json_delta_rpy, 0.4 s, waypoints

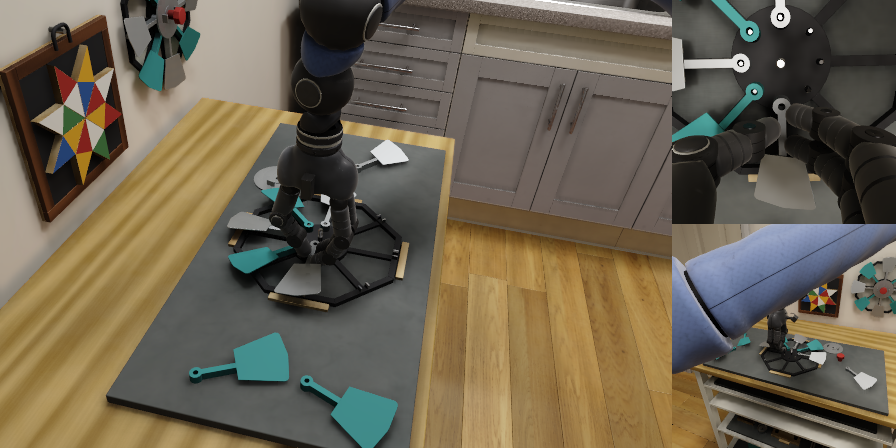R 552 -566 58, 0 -1 -100, -78 63 0, 3, tips 0 -14 176, 15 11 178, -15 12 178. Base. Camera 804 35 609, -34 -72 -61, -92 38 7

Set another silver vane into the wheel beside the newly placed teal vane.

{"arm": {"position": {"x": 0.6, "y": 0.8, "z": -9.1}, "grip": 0.00, "thumb": {"thumb_x": 0.0, "thumb_y": 15.0, "thumb_z": -6.7}, "index": {"index_x": 0.0, "index_y": -10.0, "index_z": -4.1}, "middle": {"middle_x": 0.0, "middle_y": -11.1, "middle_z": -4.4}}}
